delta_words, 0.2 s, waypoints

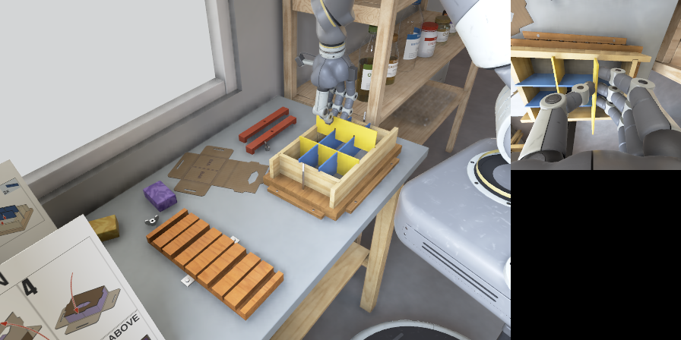R 166 541 893, 5 100 7, 65 -8 75, 0, tips 0 -12 175, 30 10 178, 0 10 178, -30 10 178. Camera 675, -4 62 78, 100 6 0

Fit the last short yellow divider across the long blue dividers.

R down 9 tipnear 1 tipright 1t500516492i500490496m500491496r500491496
